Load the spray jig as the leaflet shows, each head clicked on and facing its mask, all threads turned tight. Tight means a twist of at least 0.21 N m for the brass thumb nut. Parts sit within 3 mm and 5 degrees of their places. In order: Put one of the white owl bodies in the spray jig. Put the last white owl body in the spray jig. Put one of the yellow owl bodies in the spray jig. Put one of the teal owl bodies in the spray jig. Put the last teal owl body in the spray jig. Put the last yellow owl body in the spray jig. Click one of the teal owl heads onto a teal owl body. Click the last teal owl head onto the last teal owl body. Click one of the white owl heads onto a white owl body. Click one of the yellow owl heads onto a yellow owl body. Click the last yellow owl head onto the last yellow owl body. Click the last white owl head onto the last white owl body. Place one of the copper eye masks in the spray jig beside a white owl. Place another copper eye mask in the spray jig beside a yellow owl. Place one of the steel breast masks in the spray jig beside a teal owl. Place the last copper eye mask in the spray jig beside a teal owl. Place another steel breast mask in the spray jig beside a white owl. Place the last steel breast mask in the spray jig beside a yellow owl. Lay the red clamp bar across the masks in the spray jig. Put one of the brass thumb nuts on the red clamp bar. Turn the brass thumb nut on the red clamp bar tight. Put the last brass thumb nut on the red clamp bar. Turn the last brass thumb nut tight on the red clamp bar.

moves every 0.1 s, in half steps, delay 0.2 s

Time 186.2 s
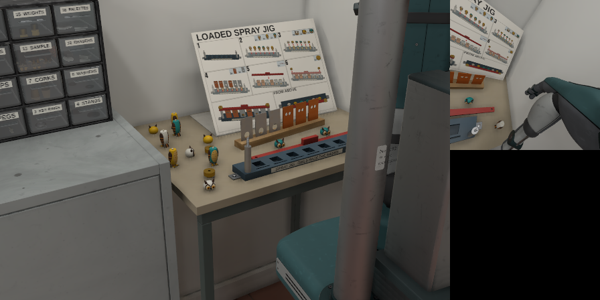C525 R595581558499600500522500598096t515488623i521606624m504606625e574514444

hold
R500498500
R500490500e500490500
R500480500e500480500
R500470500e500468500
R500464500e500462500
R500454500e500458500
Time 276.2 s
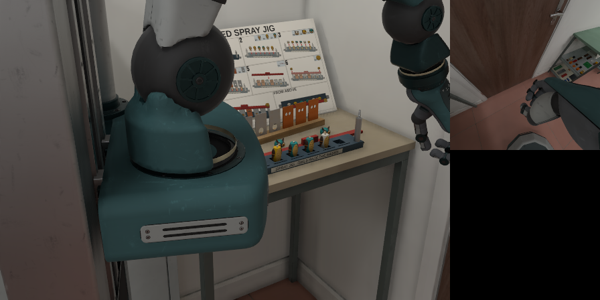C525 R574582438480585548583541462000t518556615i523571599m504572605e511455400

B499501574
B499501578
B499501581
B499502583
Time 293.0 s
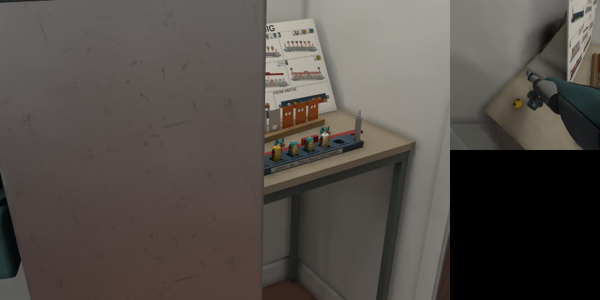C525 R444616572443582508568542560000t556604574i521542563m505650605e462505480

hold
Ri500500501
Rt510492505i499495512m499493506
Rt522466522i500501541m499454521
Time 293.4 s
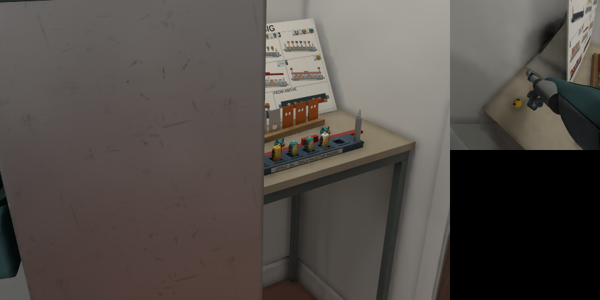C525 R444616572443582508568542560000t556604574i521542563m505650605e462505480

Rt512435540i499530559m500410504
Rt476411545i495563547m502406466
Rt445415530i494562520m502440454
Rt447442511i498539500
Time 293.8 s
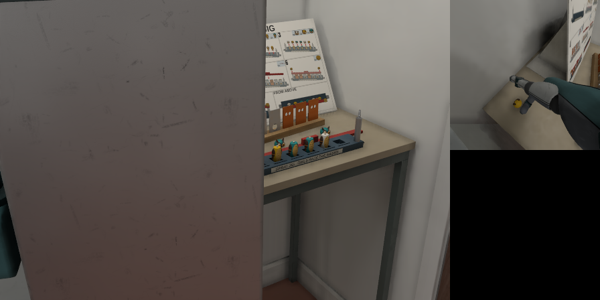C525 R444616572443582508568542560003t570546612i518566624m504563612e462505480

Rt468473500i499515497
Rt488488497m500499494
Rt495495498m500500495
Rm500500496
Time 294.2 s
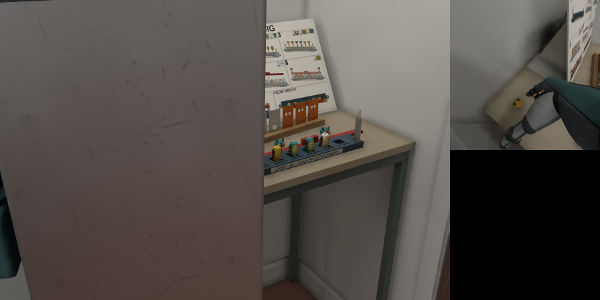C525 R444616572443582508568542560069t518491624i516605624m506543579e462505480

hold
hold
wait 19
R512502503508496497500t500514502i500487502
R523504508513492495500t500518502i500483502
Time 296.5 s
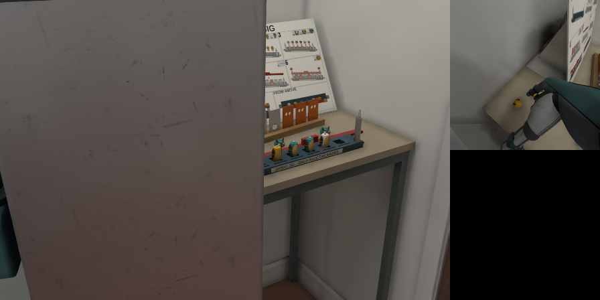C525 R444616572443582508568542560072t516488623i516606624m506543575e462505480

R528506510516490494500i500485501
R530506511518490493500t500512500i500489500
R532508512519490491500t499511500i499490500
R532506512519490491500t499513500i499489500
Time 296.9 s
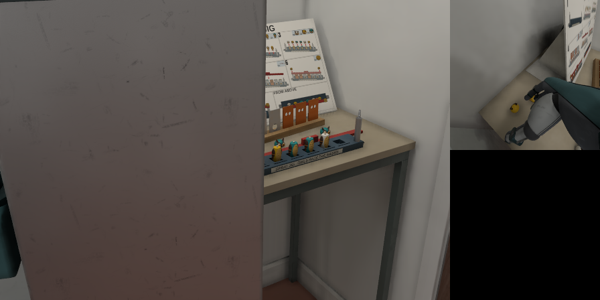C525 R448617574445583512566534567047t516504625i516589626m506543575e465505480

R532508512519490491500t500511500i500489500
R533508510517492490500t500509500i500495500
R533506510517492490500t500501500i500494500
R530506511518492488500t500502500
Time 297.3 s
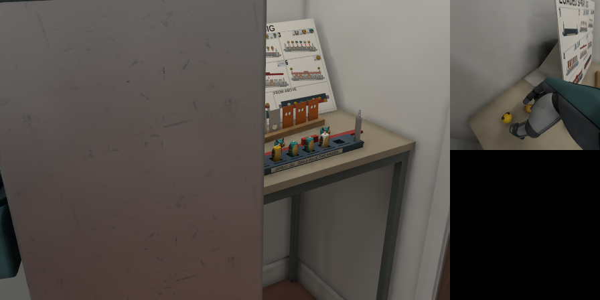C525 R455618576450584520563520575027t515518625i515576626m506543575e468507481

R528512510517492490500t500501499i500495499
R525516509515494491500t501508498i501491498m500500498
R519518506511496494500t500502500i500500499m500501500
R514520504507498494500i500502500
